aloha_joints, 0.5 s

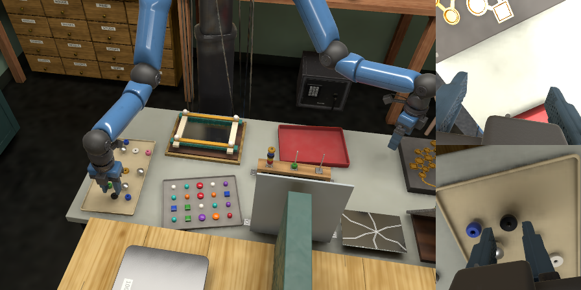R joints 28 24 72 0 -96 -9, 534 -455 52, 0 0 -100, -33 -95 0, 33. L joints 35 34 71 1 -104 0, 548 530 137, 0 0 -100, 57 -82 0, 94. Torso joints 794. Base. Camera 1338 -244 1078, -67 12 -73, 17 99 0
[0.608, 0.596, 1.236, 0.012, -1.822, 0.007, 1.00, 0.497, 0.421, 1.260, 0.002, -1.674, -0.165, 0.36, 0.794, 0.000, 0.000, 0.000]

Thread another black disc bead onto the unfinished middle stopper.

[0.608, 0.597, 1.236, 0.012, -1.821, 0.007, 1.00, 0.497, 0.422, 1.165, 0.002, -1.579, -0.165, 0.36, 0.794, 0.000, 0.000, 0.000]
